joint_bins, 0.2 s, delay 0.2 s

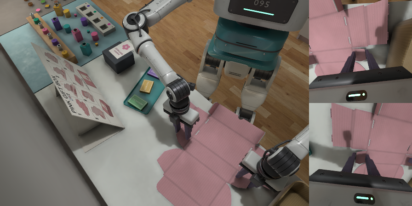R joints 77 33 -90 88 -98 75 -107, 512 -128 38, 5 13 -99, 32 94 14, 40. L joints 79 15 -91 45 -87 79 -170, 601 138 29, -5 -13 -99, 32 94 -14, 40. Torso joints 353. Base. Camera 932 -30 910, -49 -25 -84, -39 92 -5

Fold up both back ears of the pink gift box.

129 129 131 130 130 126 128 79 130 129 131 131 132 131 129 79 128 128 128 128
